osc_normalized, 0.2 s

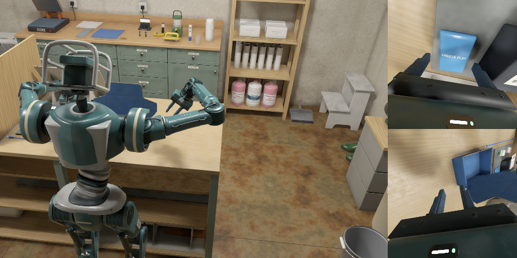R 454 -279 214, 0 58 -82, -1 82 58, 35. L 638 352 53, 21 0 -98, -5 100 -1, 100. Base. Camera -1090 -533 1156, 83 7 -56, 10 -99 3

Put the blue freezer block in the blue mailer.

[0.000, 0.000, 0.000, 0.000, 0.000, 0.000, 0.36, 0.004, 0.013, -0.019, 0.005, -0.003, 0.035, -0.83, 0.000, 0.000, 0.000]
